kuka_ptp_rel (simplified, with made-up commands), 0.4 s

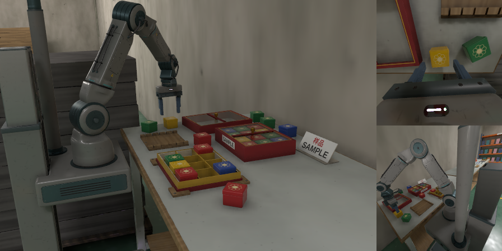R joints -16 25 28 108 -14 50 -43, 429 295 75, 0 1 -100, -100 -8 -1, 70. Torso joints 409. Base. Camera 21 -1240 453, 29 92 -27, 95 -31 -3

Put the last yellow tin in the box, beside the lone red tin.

PTP_REL {A1 -0.07, A2 1.15, A3 -0.55, A4 1.66, A5 -1.00, A6 -2.69, A7 0.03}
